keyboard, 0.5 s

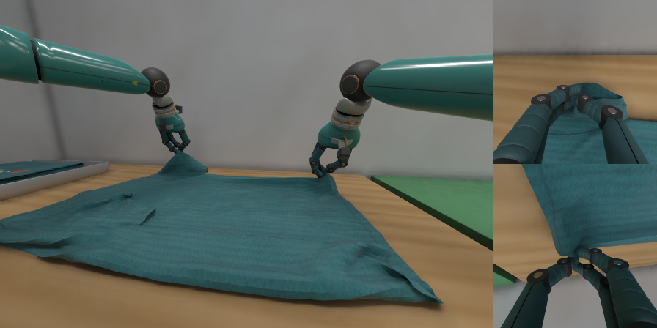R 217 120 473, 0 86 50, -98 -10 17, 0, tips 0 -2 145, 12 11 147, -12 1 146. L -240 78 628, 0 81 58, 98 12 -16, 0, tips 0 1 144, 12 2 146, -12 -6 148. Base. Head 22 12. Camera 179, 0 21 98, 100 0 0

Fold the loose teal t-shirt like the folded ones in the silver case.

R> a4 r8 s20 l3 L> a8 r14 s41 l3
